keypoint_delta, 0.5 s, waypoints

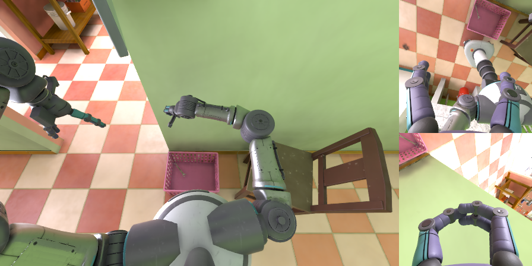R -123 545 402, -49 76 43, -79 -59 13, 0, tips 0 -4 85, 8 -2 82, -8 -3 80. L -272 309 186, 0 100 0, 98 0 21, 83, tips 0 50 96, 8 -49 97, -8 -49 97. Camera 1470, 0 87 49, 100 0 0

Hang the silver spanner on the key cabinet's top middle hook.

R522625469393425385425446419t500502498i500502503m500504504 L500500500500500500500500500
